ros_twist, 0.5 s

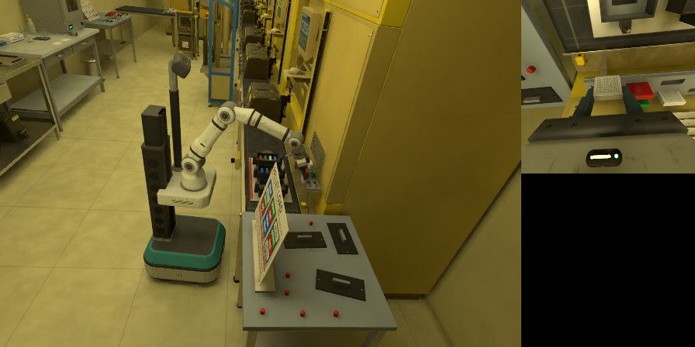R 693 -111 144, 37 4 -93, -10 99 0, 50. Base. Camera 417 -1481 1048, 2 83 -56, 99 4 10

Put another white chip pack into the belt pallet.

twist: {linear: {x: -0.190, y: 0.062, z: -0.063}, angular: {x: 0.01, y: 0.00, z: 0.00}}
gripper: {position: 0.040}
cmd_vel: {linear: {x: 0.000, y: 0.000}, angular: {z: 0.000}}
